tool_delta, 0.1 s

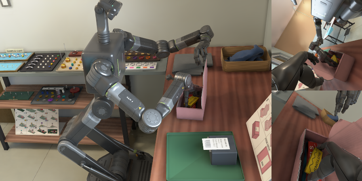R 211 1034 1520, 0 100 0, 64 0 77, 91, tips 14 -4 125, 24 103 125, 6 102 125, -10 43 56, -22 42 51. L 299 890 1683, 8 78 -62, 62 45 64, 50, tips 15 -14 124, 24 -80 126, 7 -80 125, -10 -40 66, -21 -39 60. Base. Camera 1083, -5 52 85, 99 10 0

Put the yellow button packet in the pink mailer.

R500500500500500500499t500499500i500501500m500501500r500499500l500500500 L500500500500500500501t500499500i500500500m500500500r500500500l500500500 B500500500
